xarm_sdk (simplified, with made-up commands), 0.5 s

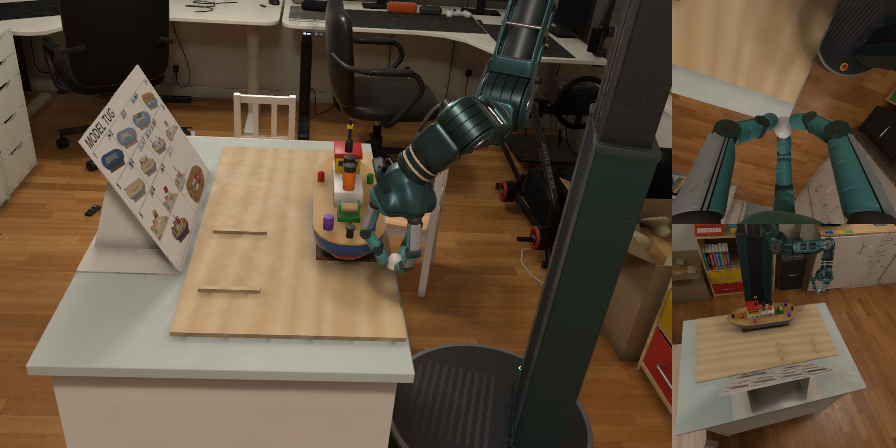R 225 431 153, 0 1 -100, -99 -13 0, 17, tips 0 -17 153, 14 8 153, -15 9 152. Base. Camera 105 1292 716, 21 -84 -51, -96 -28 6
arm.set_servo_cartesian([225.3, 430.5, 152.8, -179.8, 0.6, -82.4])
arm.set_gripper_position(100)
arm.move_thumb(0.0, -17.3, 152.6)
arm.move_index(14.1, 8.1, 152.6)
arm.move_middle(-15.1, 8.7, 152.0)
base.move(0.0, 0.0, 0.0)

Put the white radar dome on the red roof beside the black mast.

arm.set_servo_cartesian([243.5, 392.9, 258.6, -178.8, 2.1, -84.1])
arm.set_gripper_position(17)
arm.move_thumb(0.0, -12.4, 150.7)
arm.move_index(7.2, 4.4, 149.8)
arm.move_middle(-9.3, 5.4, 149.9)
